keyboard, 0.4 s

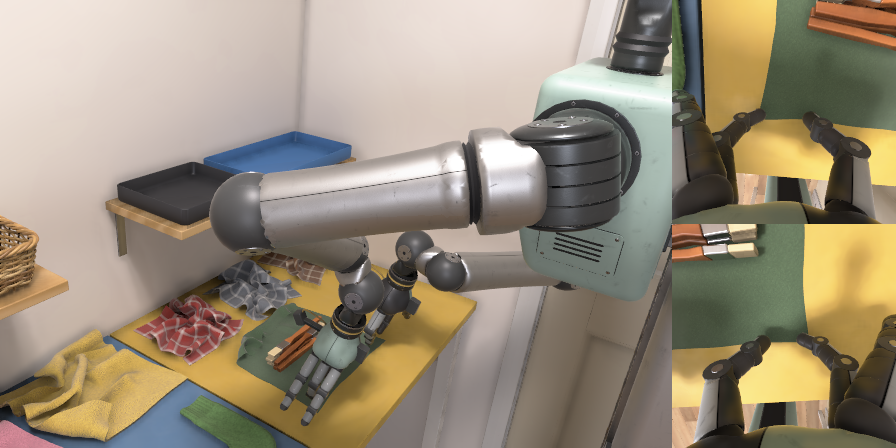R 145 714 1038, -22 97 14, 55 0 84, 30, tips 0 -25 145, 23 103 129, 0 22 147, -23 102 130. L 31 710 857, -22 97 14, 47 -3 88, 43, tips 0 31 145, 23 -99 132, 0 -29 147, -23 -102 129. Base. Camera 1549, 3 41 91, 100 -8 0

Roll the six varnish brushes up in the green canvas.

R> f2 l1 L> d1 f3 x9 thumb 0 -5 0 index 0 0 1 middle 0 5 0
